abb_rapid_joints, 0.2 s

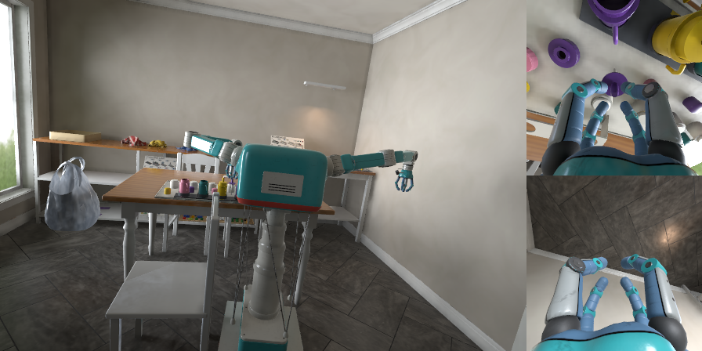R joints 67 98 -77 35 110 -93 -28, 306 -802 193, -1 1 -100, 95 -32 -1, 31, tips 0 -22 123, 22 0 123, 0 22 123, -22 0 123. L joints 77 73 -68 119 -86 87 -129, 409 276 129, 0 0 -100, -98 22 0, 30, tips 0 22 123, 22 0 123, 0 -22 123, -22 0 123. Torso joints 357. Base. Camera -1401 133 509, 98 -3 -19, -1 -99 12
T_ROB_R: MoveAbsJ [67.2,98.1,-76.7,35.3,109.9,-92.6,-28.0], vmax, fine, tool0;
T_ROB_R: g_MoveTo 31.1;
T_ROB_R: Set_thumb [0.0,-22.3,122.9];
T_ROB_R: Set_index [21.8,0.0,122.9];
T_ROB_R: Set_middle [0.0,22.2,123.2];
T_ROB_R: Set_ring [-22.2,0.0,122.9];
T_ROB_L: MoveAbsJ [77.4,72.8,-67.6,119.3,-85.9,86.9,-129.4], vmax, fine, tool0;
T_ROB_L: g_MoveTo 30.1;
T_ROB_L: Set_thumb [0.0,21.8,123.4];
T_ROB_L: Set_index [21.6,0.0,122.9];
T_ROB_L: Set_middle [0.0,-21.6,123.2];
T_ROB_L: Set_ring [-21.9,0.0,123.4];
Set_torso [357.5];
Set_base [0.0,0.0,0.0];

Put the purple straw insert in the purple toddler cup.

T_ROB_R: Set_middle [0.0,21.5,123.1];
T_ROB_R: Set_ring [-21.5,0.0,122.8];
T_ROB_L: MoveAbsJ [75.5,72.2,-68.5,119.4,-88.2,85.3,-129.2], vmax, fine, tool0;
T_ROB_L: g_MoveTo 30.0;
T_ROB_L: Set_thumb [0.0,21.9,123.4];
T_ROB_L: Set_index [22.7,0.0,123.2];
T_ROB_L: Set_middle [0.0,-22.0,123.3];
T_ROB_L: Set_ring [-22.2,0.0,123.5];
Set_base [0.1,0.0,0.0];
